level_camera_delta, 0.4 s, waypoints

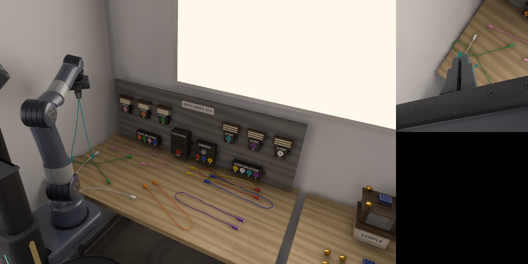R -565 588 1369, -19 86 47, 92 -1 38, 2. Base. Camera 1037, 2 49 87, 100 -4 0

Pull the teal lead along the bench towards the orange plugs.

R500500500500500500498
